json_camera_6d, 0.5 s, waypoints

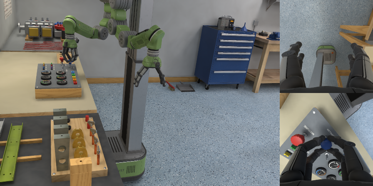R -473 -221 1857, -9 92 37, 91 23 -34, 4, tips 19 -10 146, 18 10 146, -18 8 145, -18 -8 145. L 51 -51 1425, -9 92 37, -96 2 -28, 126, tips 18 74 147, 18 -74 147, -18 -74 147, -18 74 147. Base. Camera 647, 9 -92 -37
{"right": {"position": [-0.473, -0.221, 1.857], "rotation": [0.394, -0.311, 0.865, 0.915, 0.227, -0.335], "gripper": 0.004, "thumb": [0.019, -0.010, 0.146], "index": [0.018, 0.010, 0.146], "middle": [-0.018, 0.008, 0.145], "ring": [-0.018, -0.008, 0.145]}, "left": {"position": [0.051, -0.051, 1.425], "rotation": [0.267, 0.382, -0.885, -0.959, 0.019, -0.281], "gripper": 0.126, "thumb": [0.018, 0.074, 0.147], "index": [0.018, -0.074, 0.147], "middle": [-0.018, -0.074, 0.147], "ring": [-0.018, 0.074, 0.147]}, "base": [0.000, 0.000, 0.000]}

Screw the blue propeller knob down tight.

{"right": {"position": [-0.473, -0.222, 1.857], "rotation": [0.992, 0.047, 0.118, 0.092, 0.380, -0.920], "gripper": 0.000, "thumb": [0.018, 0.000, 0.141], "index": [0.018, -0.006, 0.139], "middle": [-0.018, -0.004, 0.139], "ring": [-0.018, 0.004, 0.140]}, "left": {"position": [0.051, -0.051, 1.425], "rotation": [0.267, 0.381, -0.885, -0.959, 0.017, -0.282], "gripper": 0.126, "thumb": [0.018, 0.074, 0.147], "index": [0.018, -0.074, 0.147], "middle": [-0.018, -0.074, 0.147], "ring": [-0.018, 0.074, 0.147]}, "base": [0.000, 0.000, 0.000]}
